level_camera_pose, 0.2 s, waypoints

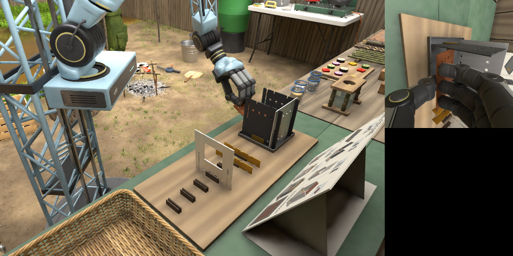R 200 487 931, 53 67 -52, 48 -74 -47, 0, tips 0 -25 180, 30 -8 165, 0 -8 165, -30 -8 164. Camera 610, 0 55 84, 100 -1 0
R550622483553567448548426453000t500500500i500500500m500500500r500500500

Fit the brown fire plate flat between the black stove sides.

R555623478556562445544421457000t500520493i500491494m500492495r500491494
